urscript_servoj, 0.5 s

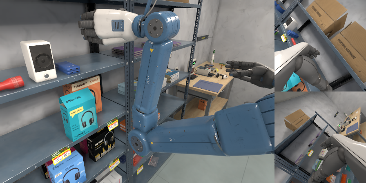R joints 44 39 -55 144 -6 -66 145, 618 25 1524, 45 89 -6, 89 -45 4, 136, tips 21 -15 175, 30 148 177, 6 149 178, -18 150 173, -40 147 146. L joints 43 29 29 141 -10 -103 86, 543 646 1752, 98 21 -4, 21 -98 2, 136, tips 21 15 175, 30 -148 177, 6 -149 178, -18 -150 173, -40 -147 146. Torso joints 688. Camera -164 589 1776, 90 -9 -42, -9 -100 1
servoj([0.7664, 0.6881, -0.9635, 2.5104, -0.1056, -1.1528, 2.5344]) # right
rq_move(0) # right
set_thumb([0.021, -0.015, 0.175]) # right
set_index([0.030, 0.148, 0.177]) # right
set_middle([0.006, 0.149, 0.178]) # right
set_ring([-0.018, 0.150, 0.173]) # right
set_little([-0.040, 0.147, 0.146]) # right
servoj([0.7557, 0.5077, 0.5038, 2.4585, -0.1670, -1.8004, 1.5083]) # left
rq_move(0) # left
set_thumb([0.021, 0.015, 0.175]) # left
set_index([0.030, -0.148, 0.177]) # left
set_middle([0.006, -0.149, 0.178]) # left
set_ring([-0.018, -0.150, 0.173]) # left
set_little([-0.040, -0.147, 0.146]) # left
set_torso([0.688])

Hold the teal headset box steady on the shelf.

servoj([0.7753, 0.6864, -0.9591, 2.5110, -0.0922, -1.1592, 2.5308]) # right
servoj([0.7662, 0.5135, 0.4970, 2.4532, -0.1685, -1.8078, 1.5085]) # left
set_torso([0.666])
